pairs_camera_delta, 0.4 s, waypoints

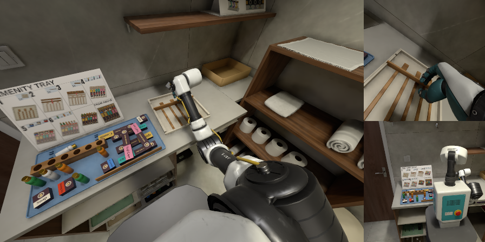R -29 -141 732, -7 60 80, -43 -74 52, 16, tips 15 32 124, 23 62 125, 7 63 125, -10 41 66, -22 39 59. Base. Head -32 47. Camera 579, 2 -65 -76

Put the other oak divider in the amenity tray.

position x=-4 y=+93 z=-82 rotation rx=-4.2 ry=+5.9 rz=+2.8 grip=-1 thumb thumb_x=+0 thumb_y=+0 thumb_z=+0 middle middle_x=+0 middle_y=+0 middle_z=+0 ring ring_x=+0 ring_y=+0 ring_z=+0 little little_x=+0 little_y=+0 little_z=-1 | base forward=+0 left=+1 turn_left=+0.0
